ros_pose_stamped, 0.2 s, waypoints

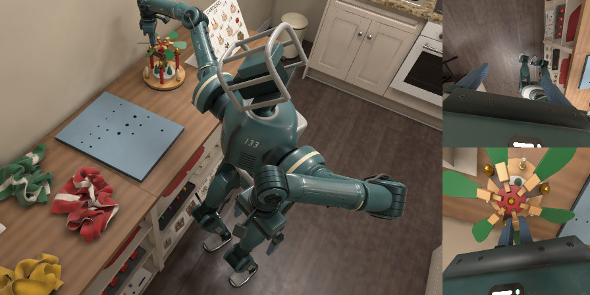R -12 -781 209, -6 4 -100, 63 77 -1, 13. L 333 303 449, 0 0 -100, 0 -100 0, 110. Base. Camera 674 512 1232, -43 -46 -78, -79 61 8
right_pose: {position: {x: -0.0121, y: -0.7812, z: 0.2091}, orientation: {x: -0.337, y: -0.941, z: -0.010, w: 0.038}}
right_gripper: {position: 0.0129}
left_pose: {position: {x: 0.3332, y: 0.3030, z: 0.4486}, orientation: {x: -1.000, y: 0.000, z: 0.000, w: 0.000}}
left_gripper: {position: 0.1100}
base: {forward: 0.0000, left: 0.0000, turn_left: 0.000}

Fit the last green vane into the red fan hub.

right_pose: {position: {x: -0.0137, y: -0.7800, z: 0.2111}, orientation: {x: -0.337, y: -0.941, z: -0.002, w: 0.013}}
right_gripper: {position: 0.0000}
left_pose: {position: {x: 0.3333, y: 0.3033, z: 0.4484}, orientation: {x: -1.000, y: 0.000, z: 0.000, w: 0.000}}
base: {forward: 0.0002, left: 0.0004, turn_left: 0.000}
